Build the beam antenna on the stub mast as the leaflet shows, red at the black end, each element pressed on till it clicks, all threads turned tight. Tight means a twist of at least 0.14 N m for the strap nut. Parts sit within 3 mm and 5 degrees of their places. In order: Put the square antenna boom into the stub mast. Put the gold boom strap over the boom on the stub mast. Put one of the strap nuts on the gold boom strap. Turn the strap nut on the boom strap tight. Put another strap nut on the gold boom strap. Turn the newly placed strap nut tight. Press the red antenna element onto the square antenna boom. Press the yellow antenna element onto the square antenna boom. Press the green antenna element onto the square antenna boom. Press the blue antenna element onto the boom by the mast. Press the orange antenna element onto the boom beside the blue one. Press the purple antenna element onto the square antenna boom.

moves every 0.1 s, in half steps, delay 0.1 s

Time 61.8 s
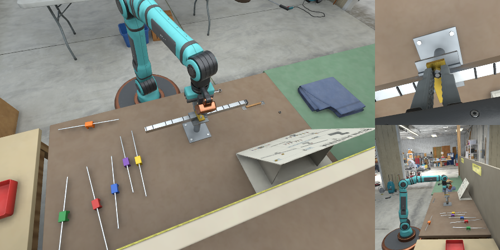C558 R514655367500600500600500509012

R500498504502648500500
R498498502502648500500
R499498503502648499500
R500498503502648499500
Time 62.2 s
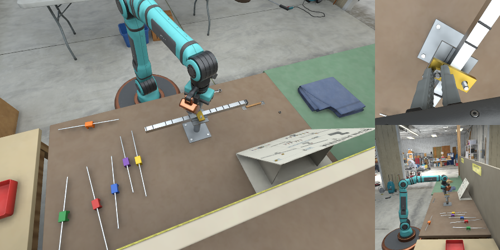C558 R514655367500600500575500434012

R500498503500648500500
R501498503500648500500
R499498502500648500500
R500498502500648498500
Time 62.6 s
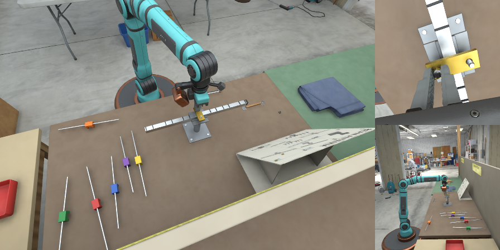C558 R514655368500600500505500400012

R500498502500644498500
R501498502499608498500
R499498503500564500500
hold
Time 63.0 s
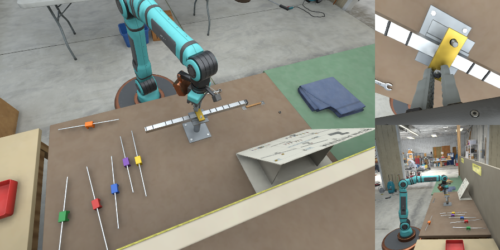C558 R514655368500600500443500418012

hold
hold
hold
R500498503500456500510
